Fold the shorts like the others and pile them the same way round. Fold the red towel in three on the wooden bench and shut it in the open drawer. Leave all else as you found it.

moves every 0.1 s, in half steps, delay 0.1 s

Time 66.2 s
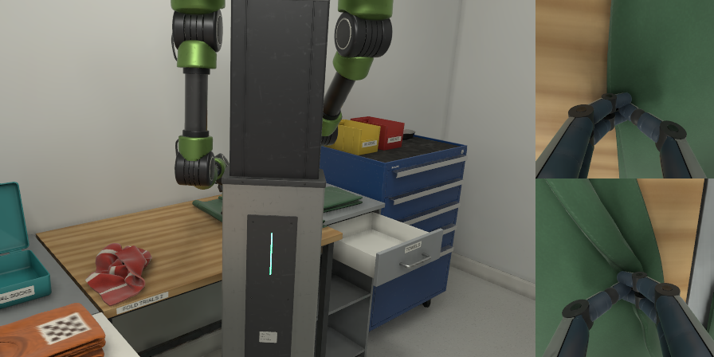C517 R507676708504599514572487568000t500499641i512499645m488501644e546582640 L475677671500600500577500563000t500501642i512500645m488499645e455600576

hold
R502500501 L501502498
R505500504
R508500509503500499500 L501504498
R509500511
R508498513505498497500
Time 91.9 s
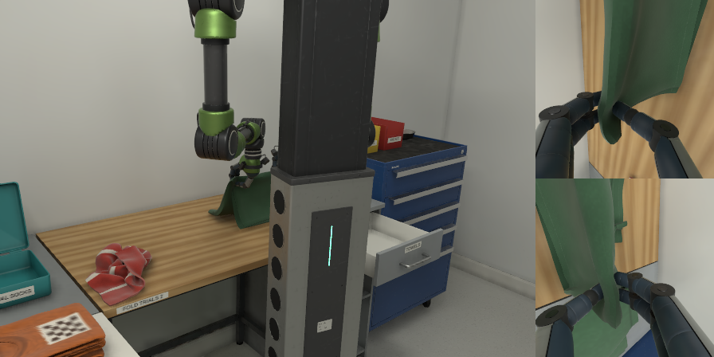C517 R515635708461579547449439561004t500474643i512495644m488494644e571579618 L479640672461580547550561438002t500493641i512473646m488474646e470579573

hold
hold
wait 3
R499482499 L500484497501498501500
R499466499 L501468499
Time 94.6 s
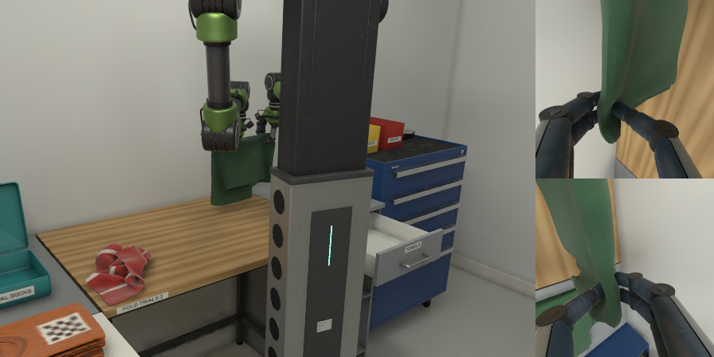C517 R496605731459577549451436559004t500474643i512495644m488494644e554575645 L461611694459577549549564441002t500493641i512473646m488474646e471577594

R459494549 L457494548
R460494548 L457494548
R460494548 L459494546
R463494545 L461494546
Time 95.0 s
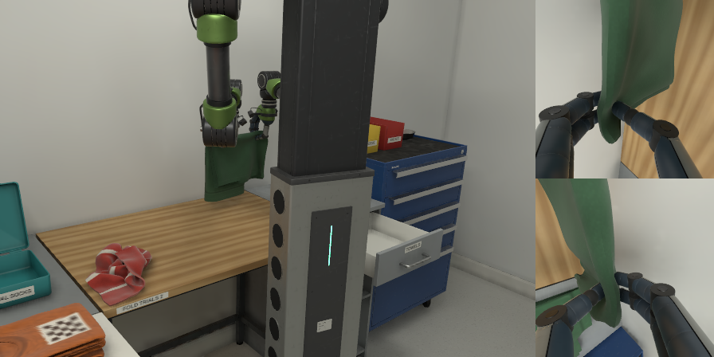C517 R489605739459577549451436559004t500474643i512495644m488494644e548572653 L454610702459577549549564441002t500493641i512473646m488474646e470575602

R463496542 L463496542
R464496541 L464496541
R466496539 L466496539
R467496538 L467496538
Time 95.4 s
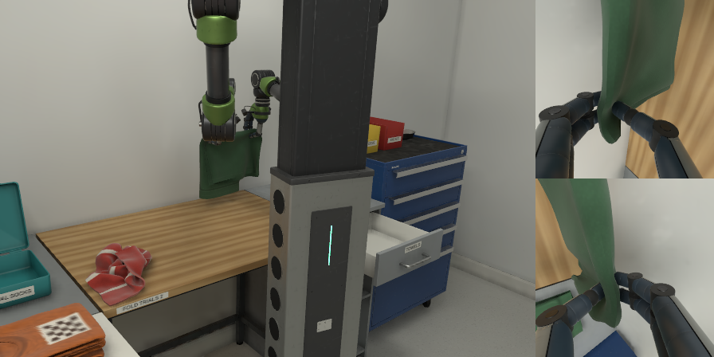C517 R483605746459577549451436559004t500474643i512495644m488494644e543567660 L448610710459577549549564441002t500493641i512473646m488474646e468573608

R470496535 L469496537
R473496532 L471496531
R481496521 L481498521
L490496510
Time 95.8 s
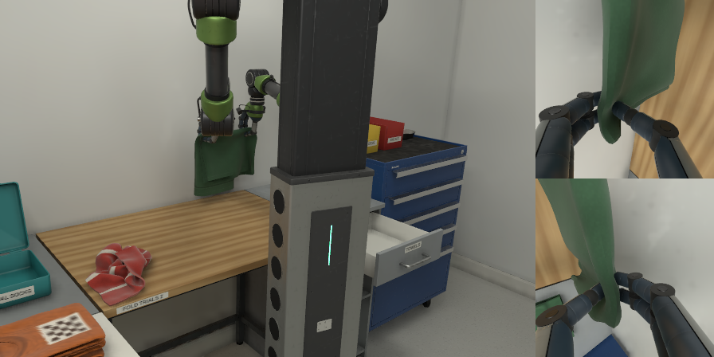C517 R478605752459577549451436559004t500474643i512495644m488494644e540564664 L443610715459577549549564441002t500493641i512473646m488474646e466571613

hold
hold
hold
hold
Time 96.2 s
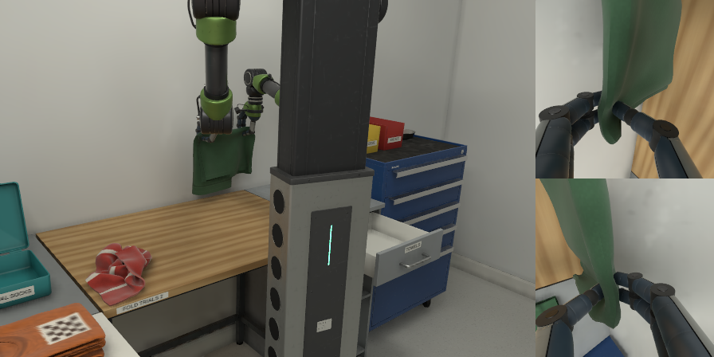C517 R477604754459577549451436559004t500474643i512495644m488494644e539563665 L442610717459577549549564441002t500493641i512473646m488474646e466570614

R501498499
hold
hold
hold
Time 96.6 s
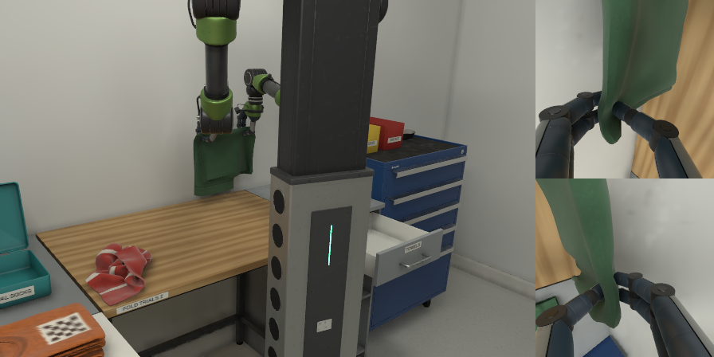C517 R477604754459577549451436559004t500474643i512495644m488494644e539563665 L442610717459577549549564441002t500493641i512473646m488474646e466570614

hold
hold
hold
hold
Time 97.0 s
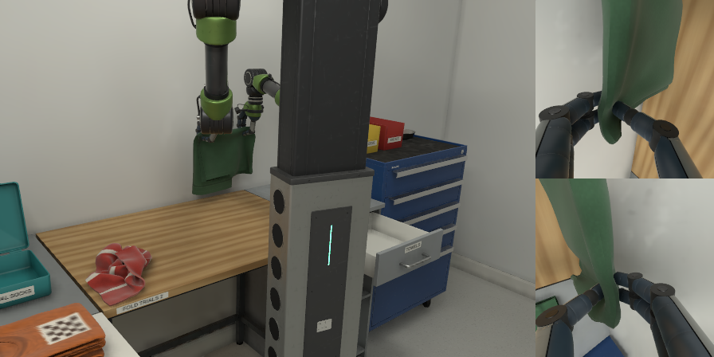C517 R477604754459577549451436559004t500474643i512495644m488494644e539563665 L442610717458577549549564441002t500493641i512473646m488474646e466570614

hold
hold
hold
hold
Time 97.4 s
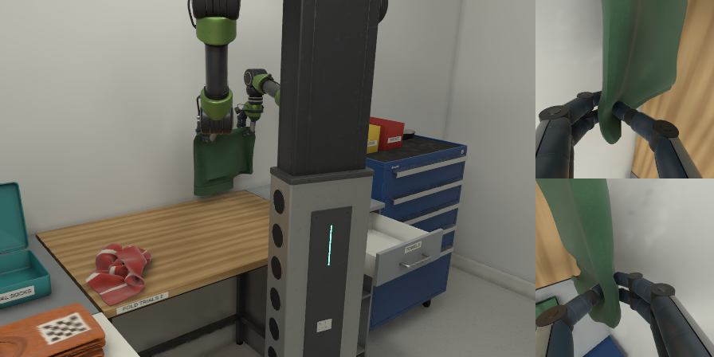C517 R477604754459577549451436559004t500474643i512495644m488494644e539563665 L442610717458577549549564441002t500493641i512473646m488474646e466570614

hold
hold
hold
hold
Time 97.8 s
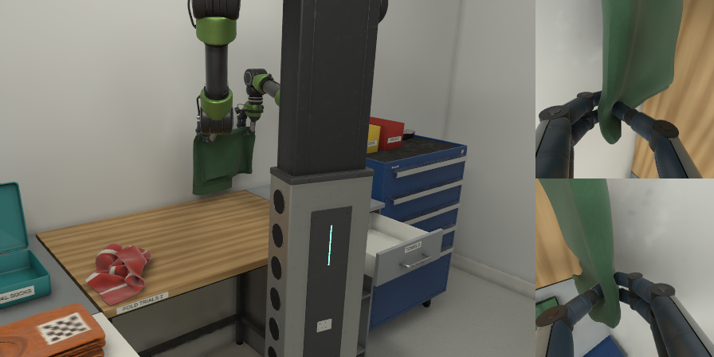C517 R477604754459577549451436559004t500474643i512495644m488494644e539563665 L442610717458577549549564441002t500493641i512473646m488474646e466570614

B499499500
B495492500
B487481500
B478469500
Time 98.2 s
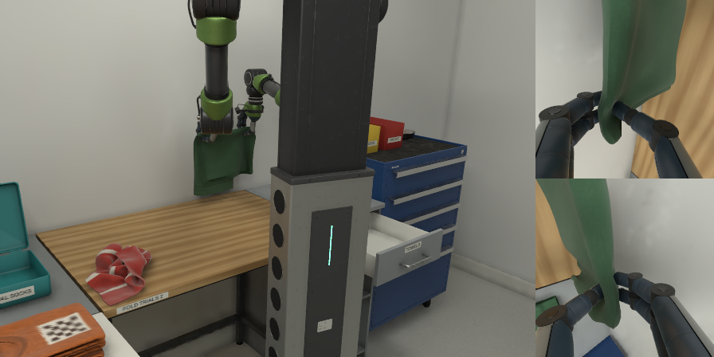C517 R478605753460577549451436559004t500474643i512495644m488494644e544563665 L443610717459577549549564441002t500493641i512473646m488474646e470570614

R516494496501500501500 B471459500
B467453500
B466451500
B468454499
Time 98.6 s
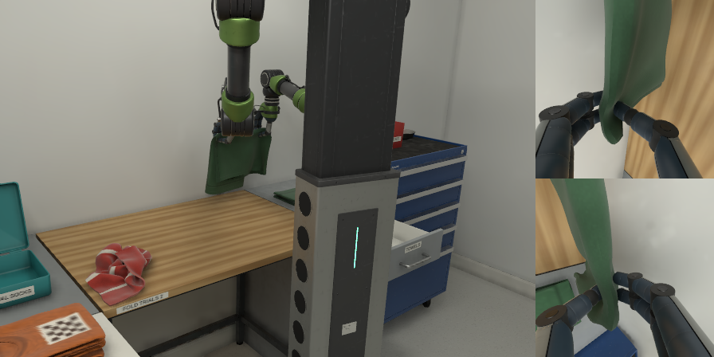C517 R501604750459577550451436559004t500474643i512495644m488494644e567563661 L467609713458576549549565441002t500493641i512473646m488474646e493570610

B473460500
B480470500
B488482500
B496493500
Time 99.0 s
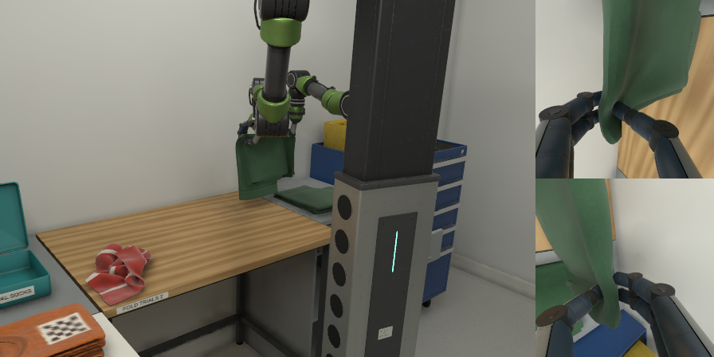C517 R520604747459577550451436559004t500474643i512495644m488494644e582563659 L486609710458576549548565441002t500493641i512473646m488474646e509570608

B501492500
B503481500
B505468500
B506457500
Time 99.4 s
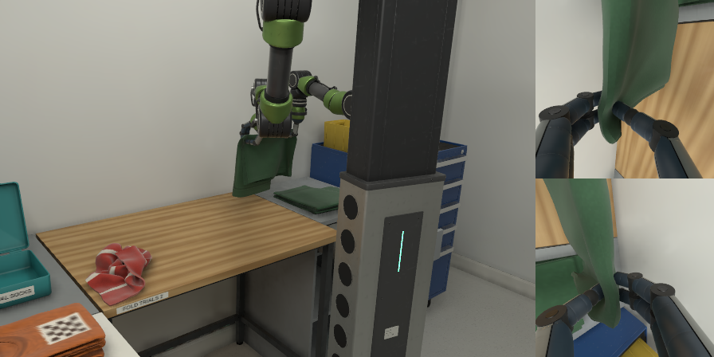C517 R522604749460577550450436559004t500474643i512495644m488494644e588563663 L487610712459577549549564441002t500493641i512473646m488474646e515570612

B507449500
B508443500
B508441500
R493498496 B508441500
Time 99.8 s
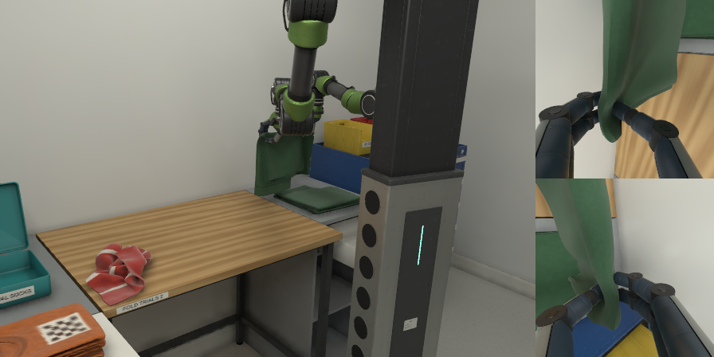C517 R544604763459577550451436559004t500474643i512495644m488494644e608563676 L510609726458576549548565441002t500493641i512473646m488474646e535570625

B508444501
B508449501
B506456500
B505465499
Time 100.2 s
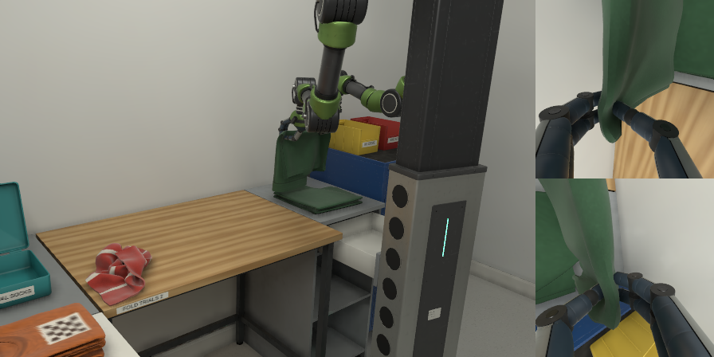C517 R562604776459577550451436559004t500474643i512495644m488494644e626563689 L528610739458577549549564441002t500493641i512473646m488474646e553570638

B503476500
B502488500
hold
hold
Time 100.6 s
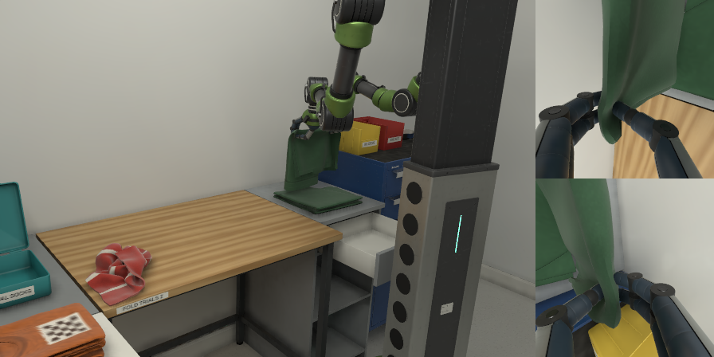C517 R571605781459577550451436559004t500474643i512495644m488494644e632563692 L536609744458576549549564441002t500493641i512473646m488474646e559570641

hold
hold
hold
L507498501
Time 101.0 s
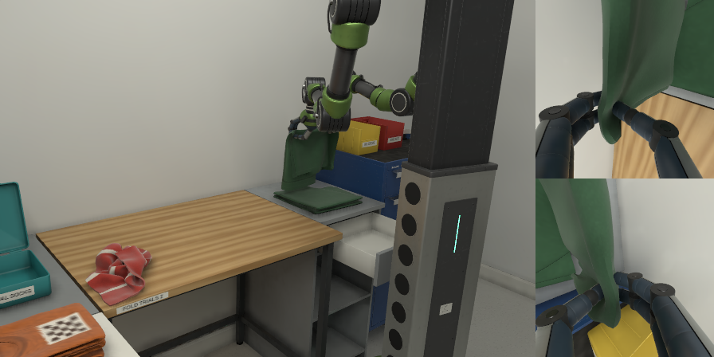C517 R568604780460577550451436559004t500474643i512495644m488494644e632563692 L534610743459577549549564441002t500493641i512473646m488474646e558570641

hold
hold
hold
hold
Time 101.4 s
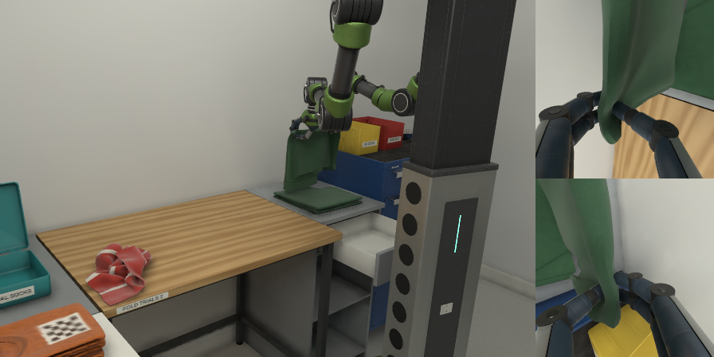C517 R570604781459577550451436559004t500474643i512495644m488494644e632563692 L535610744458576549549564441002t500493641i512473646m488474646e559570641

hold
hold
hold
hold
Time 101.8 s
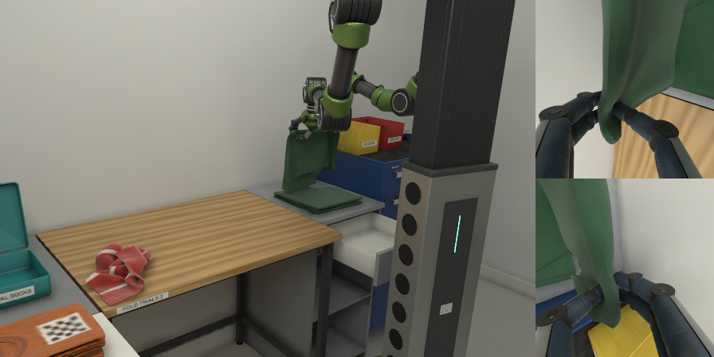C517 R569604781459577550451436559004t500474643i512495644m488494644e632563692 L535610744458577549549564441002t500493641i512473646m488474646e558570641

hold
hold
hold
hold
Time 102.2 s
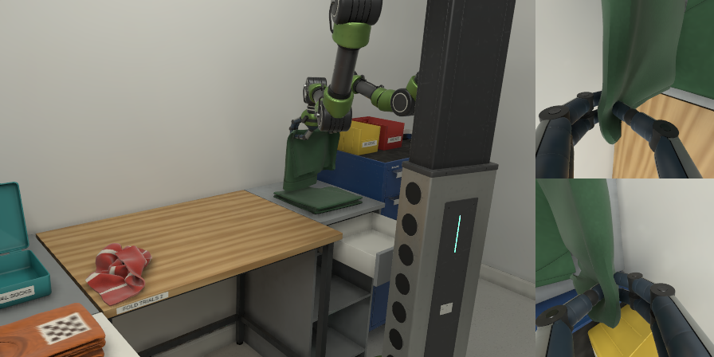C517 R569604781459577550451436559004t500474643i512495644m488494644e632563692 L535610744458577549549564441002t500493641i512473646m488474646e559570641

hold
hold
hold
hold
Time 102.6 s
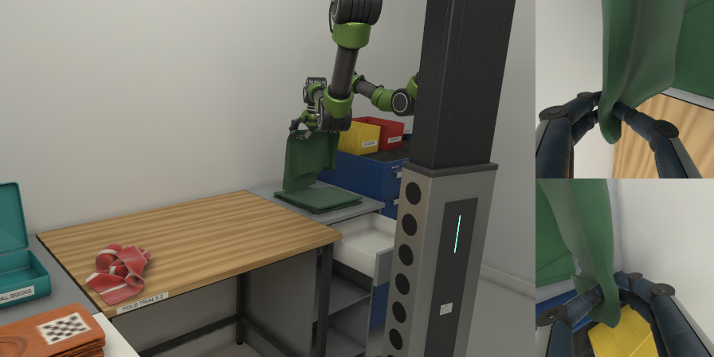C517 R569604781459577550451436559004t500474643i512495644m488494644e632563692 L535610744458577549549564441002t500493641i512473646m488474646e559570641

hold
hold
hold
hold
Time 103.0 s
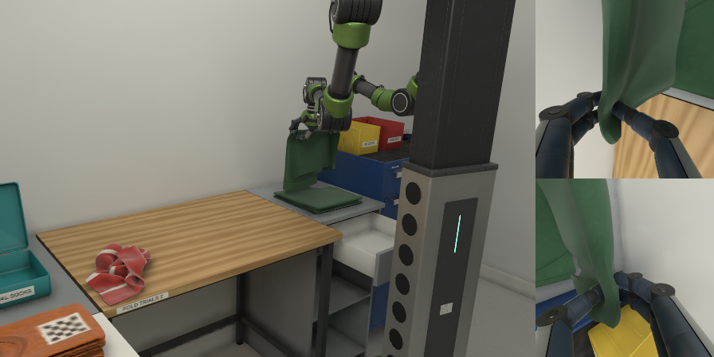C517 R569604781459577550451436559004t500474643i512495644m488494644e632563692 L535610744458577549549564441002t500493641i512473646m488474646e559570641

hold
hold
hold
hold
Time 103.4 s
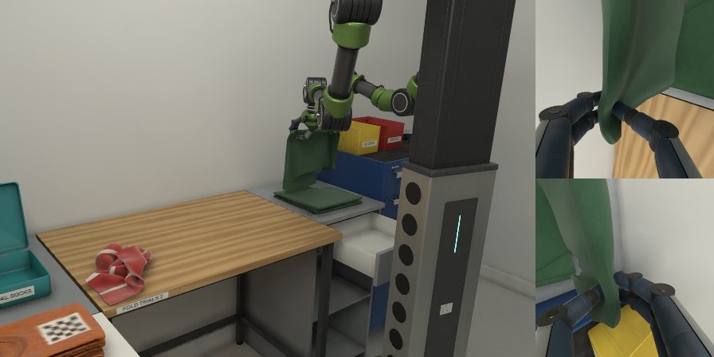C517 R569604781459577550451436559004t500474643i512495644m488494644e632563692 L535610744458577549549564441002t500493641i512473646m488474646e559570641

hold
hold
hold
hold
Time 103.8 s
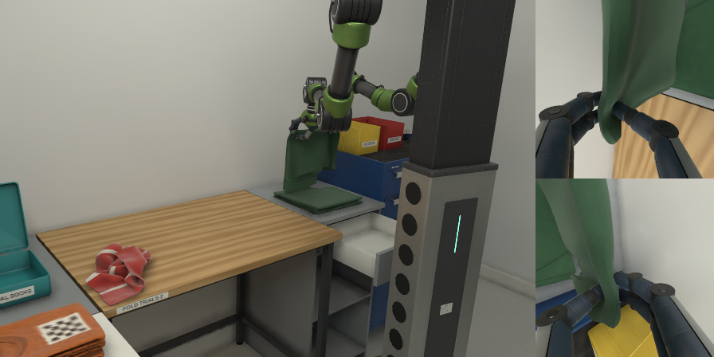C517 R569604781459577550451436559004t500474643i512495644m488494644e632563692 L535610744458577549549564441002t500493641i512473646m488474646e559570641

hold
R497496503 L496498504
R493496507 L491498511
R489494514501500501500 L487496515501500501500
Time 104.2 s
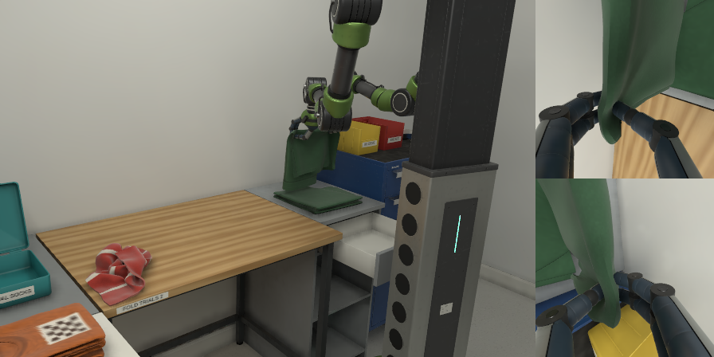C517 R569604781459577550451436559004t500474643i512495644m488494644e631563693 L534610744458577549549564441002t500493641i512473646m488474646e558569642

R487494515 L484496518
R486494517 L484496518
R486496517501500501500 L483496520501500501500
R486496517 L483496520
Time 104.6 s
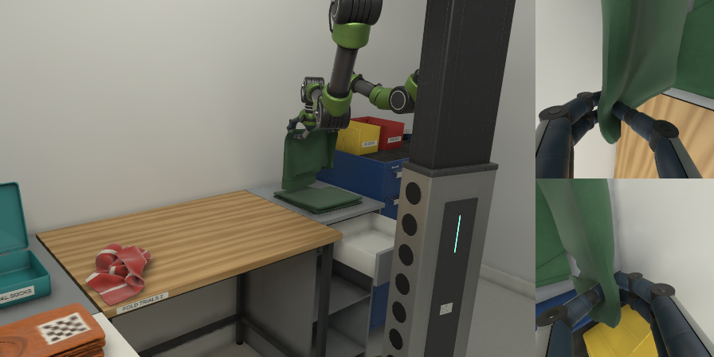C517 R567604784459576550451435559004t500474643i512495644m488494644e630560695 L532610748458576549549565441002t500493641i512473646m488474646e557568645

R484494518 L481496521503500500500
R483494520501500501500 L481496521503500500500
R483496520 L480496522
R481496521504500501500 L480496522503500503500
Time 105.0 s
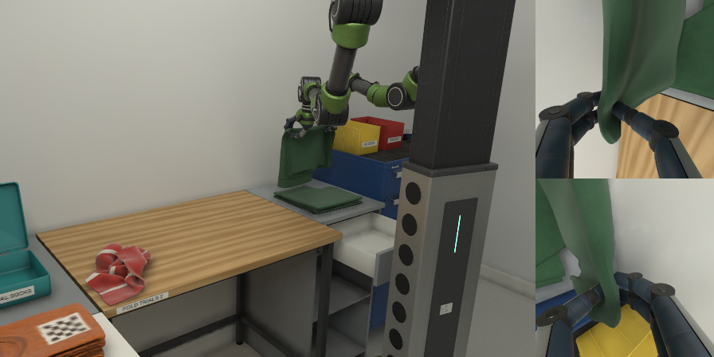C517 R564604787459576550452435558004t500474643i512495644m488494644e627557698 L529609751458576550548565442002t500493641i512473646m488474646e556566649

R483498520 L480498522
R483496522 L481498524
R483496522501500501500 L480496525503500500500
R480498525501500501500 L479498527503500500500
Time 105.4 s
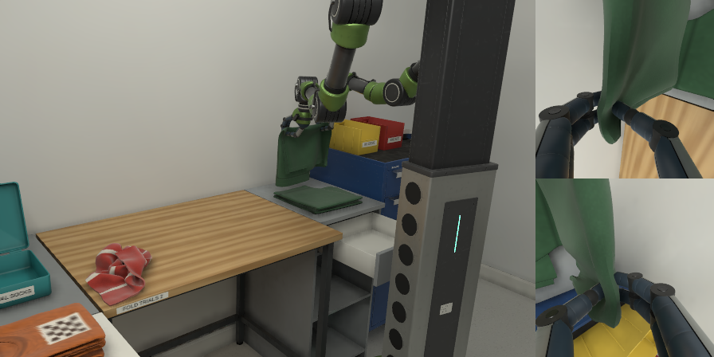C517 R561604791458575551452434557004t500474643i512495644m488494644e625554702 L525609756457575551548566442002t500493641i512473646m488474646e554563652

R479498527503500503500 L476498527
R474502528 L473504529503500503500
R474506528 L473506529
R476508527501500501500 L476512527
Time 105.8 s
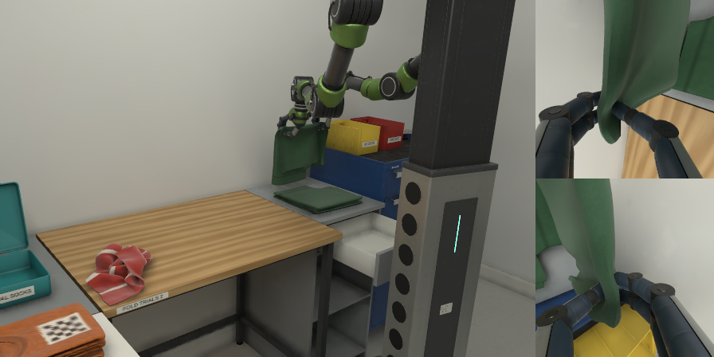C517 R557604796457574552453433557004t500474643i512495644m488494644e621548706 L521610761457574552547567443002t500493641i512473646m488474646e552560657

R483512520501500501500 L483512520
R493518507 L493518507503500500500
R504522493501500501500 L503522494
R514526483 L513528482
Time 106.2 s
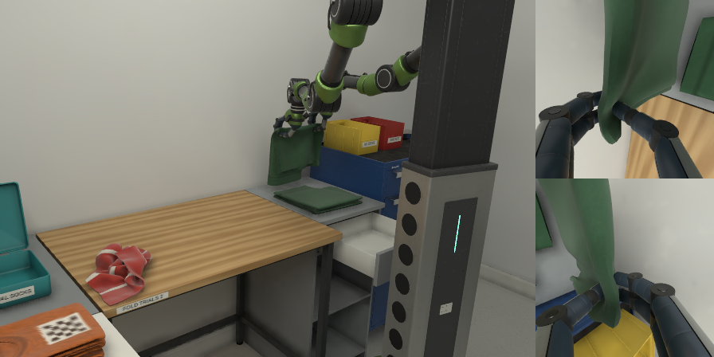C517 R554607800457574552453432557004t500474643i512495644m488494644e619544709 L518613764457573552547568444002t500493641i512473646m488474646e551558659

R520530475 L519532476
R521532473 L520532475
R521532473 L520532475
R520530475 L520530475
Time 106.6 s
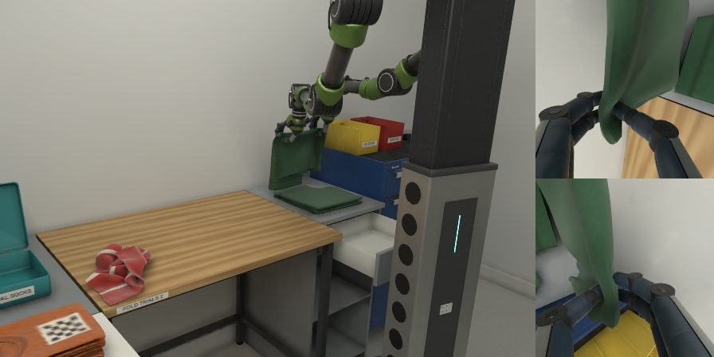C517 R556612796457573553453432556004t500474643i512495644m488494644e622549705 L521618761457573553547568444002t500493641i512473646m488474646e553561656

R520528475 L520528475
R521530473 L519530473
R521528473 L519528473
R523528472 L520528472
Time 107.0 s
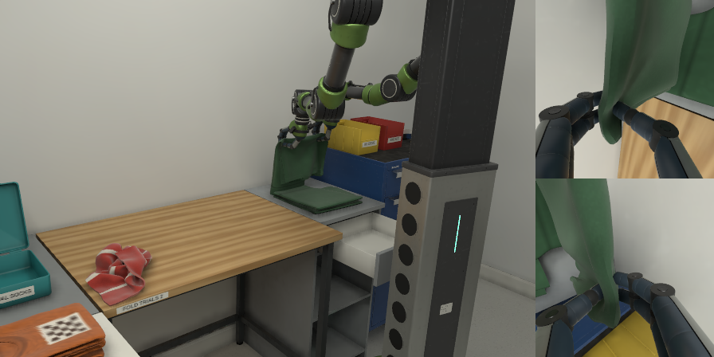C517 R560618793457573553453432556004t500474643i512495644m488494644e625554702 L524623758457573553547568444002t500493641i512473646m488474646e554564652

R521526473 L521526473
R521526473 L521528473
R521528473 L521528473
R521526473 L521528473
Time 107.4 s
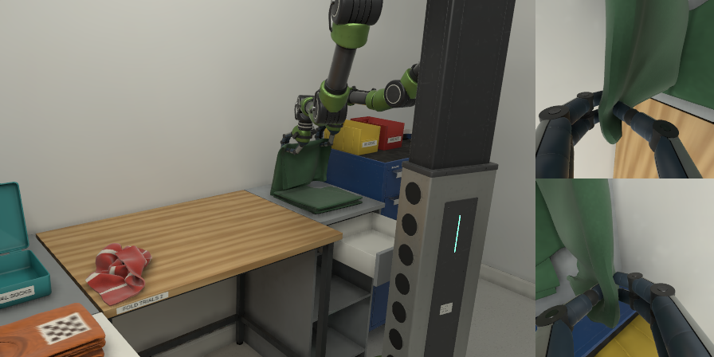C517 R563622789457573553453432556004t500474643i512495644m488494644e628558698 L527628754457573553547568444002t500493641i512473646m488474646e556566648

R521528473 L520528472
R520526475 L519526473
R519526473 L519526473
R519526476 L519526473
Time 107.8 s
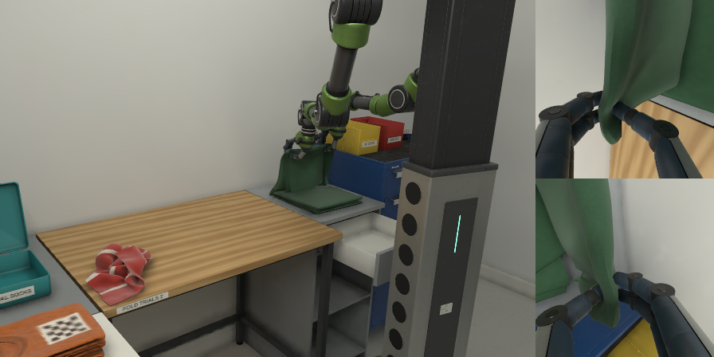C517 R566627785457573553453432556004t500474643i512495644m488494644e631562694 L530633750456573553547568444002t500493641i512473646m488474646e557568644

R520526475 L519526476
R519526476501500501500 L519526476
R520526475 L519526476501500501500
R519524476 L519524476
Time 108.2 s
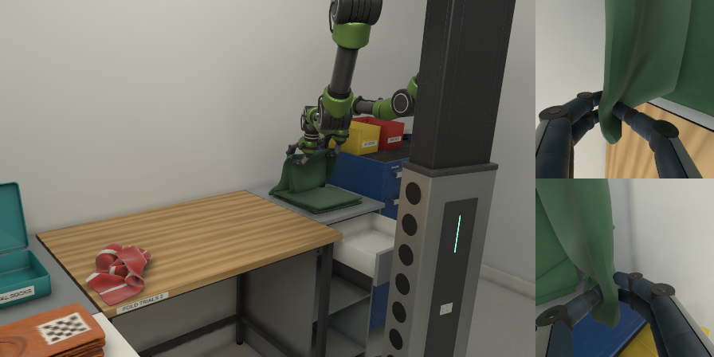C517 R569632781456573553454432556004t500474643i512495644m488494644e634565690 L533638746457573553547568444002t500493641i512473646m488474646e559570641

R519524476 L516524476
R517524478 L517524478
R517522478 L516524479
R516522479 L517524478
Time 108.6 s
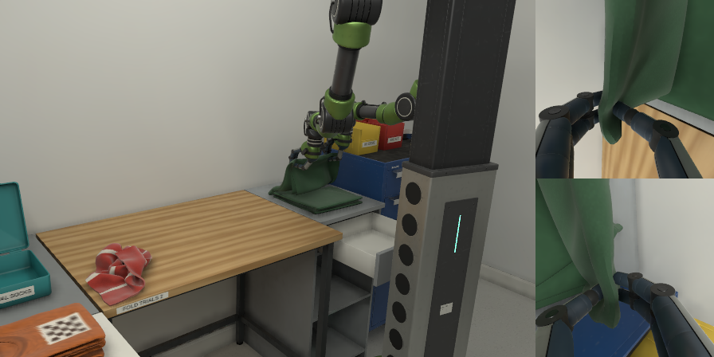C517 R572635778456573553454431556004t500474643i512495644m488494644e635567688 L536641743456573553547569444002t500493641i512473646m488474646e560571639

R516520479 L516522479
R516522479501500501500 L516520479
R514520480 L514520480501500501500
R516520482 L513520479
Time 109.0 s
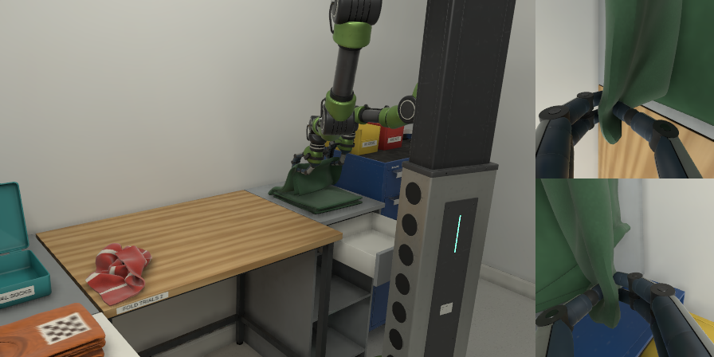C517 R574640775456572553454431556004t500474643i512495644m488494644e638569684 L539646740456573553547569444002t500493641i512473646m488474646e561573636

R516518482 L514520480
R514518483 L513518482
R513516482 L513516482
R513518482 L511516483
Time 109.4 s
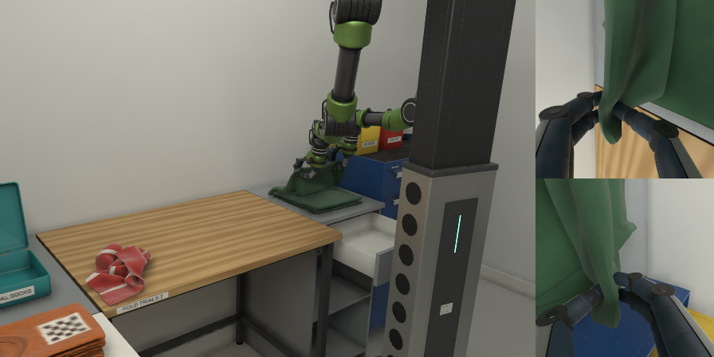C517 R577643773456572553454431556004t500474643i512495644m488494644e640571682 L541649737456572553546569445002t500493641i512473646m488474646e561573633

R511516483 L510516485
R509510489 L507510487
hold
L501500496
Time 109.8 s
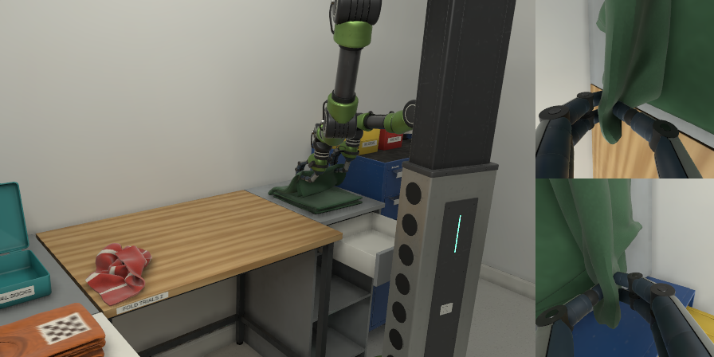C517 R578646770456572553454431556004t500474643i512495644m488494644e641571680 L543652735456572553546569445002t500493641i512473646m488474646e562574632

hold
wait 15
R504502493 L503502494
R507506490503500500500 L507506490
R510510487 L510510487501500501500
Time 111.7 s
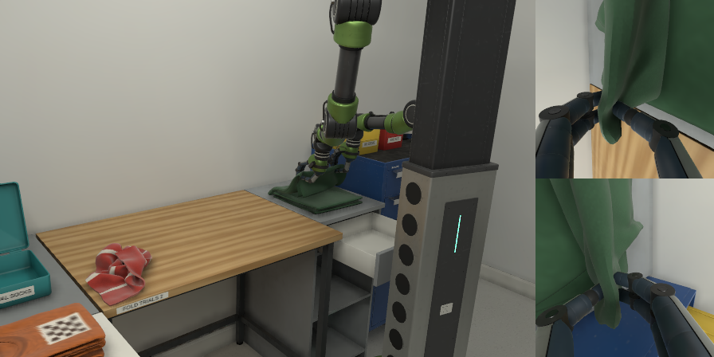C517 R579646770456572553454431556004t500474643i512495644m488494644e642572680 L543652735456572553546569445002t500493641i512473646m488474646e562574632

R510512485 L511512486
R511512483 L511514486
R513514482 L513516485
R516516482 L513518482
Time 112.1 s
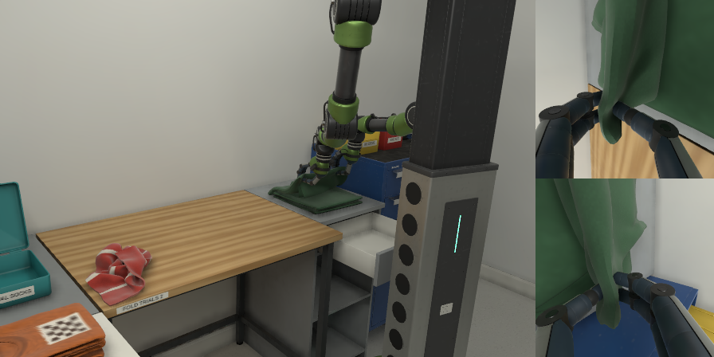C517 R580648768456572554454430555004t500474643i512495644m488494644e643573677 L545654733455572554546570445002t500493641i512473646m488474646e563574630

R516518482501500501500 L513518482
R516518482 L514518480503502500500
R516518479 L514518480
R516520479 L516520479
